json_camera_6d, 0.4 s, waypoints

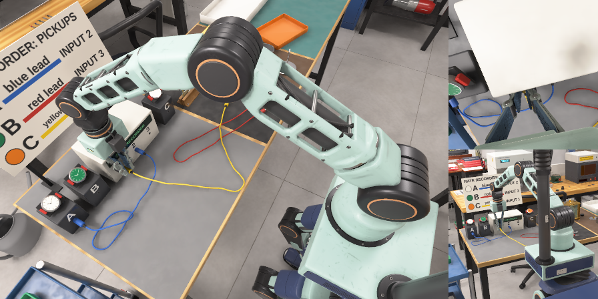R -287 51 800, 4 56 83, 49 -73 47, 12. Base. Camera 745, -3 -55 -83
{"arm": {"position": [-0.287, 0.051, 0.800], "rotation": [-0.873, -0.382, 0.304, 0.486, -0.735, 0.472], "gripper": 0.012}, "base": [0.000, 0.000, 0.000]}

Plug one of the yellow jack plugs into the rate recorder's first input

{"arm": {"position": [-0.303, 0.044, 0.806], "rotation": [-0.872, -0.393, 0.292, 0.489, -0.734, 0.472], "gripper": 0.000}, "base": [0.000, 0.000, 0.000]}
